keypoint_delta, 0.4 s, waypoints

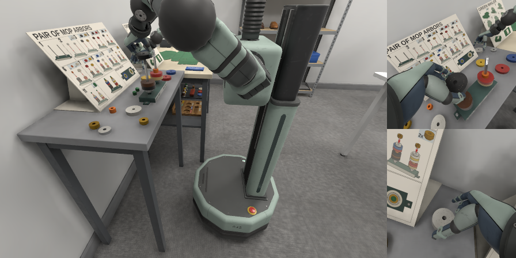R -335 292 1056, -15 86 -48, -96 -1 28, 56, tips 13 -8 104, 13 86 105, 5 37 62, -8 34 55. L -187 147 697, 18 87 46, 93 0 -36, 31, tips 13 -11 104, 12 -71 105, 5 -38 53, -8 -37 47. Base. Camera 1150, 0 57 82, 100 0 0

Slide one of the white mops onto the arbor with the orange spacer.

R501517500487501503513501495t500511501i500489501m500500500r500500500 L499521500487500505515500494t499491500i501510499m500500500r500500500 B500500500
